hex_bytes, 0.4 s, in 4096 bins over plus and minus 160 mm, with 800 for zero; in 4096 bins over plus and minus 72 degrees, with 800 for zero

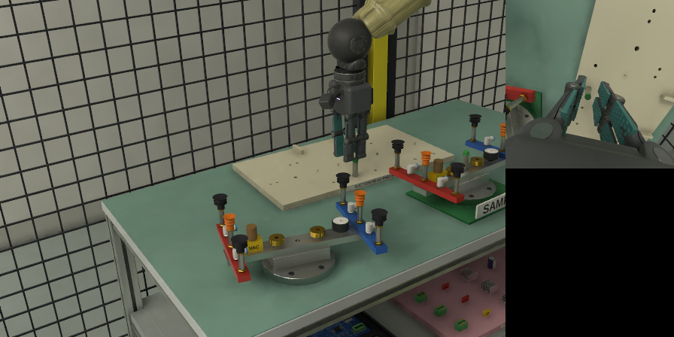R 174 489 1165, 0 100 0, -44 0 90, 24. Base. Camera 570, -3 41 91, 100 7 0

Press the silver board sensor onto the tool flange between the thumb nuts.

7FD8049877FB7FB800C92800800800
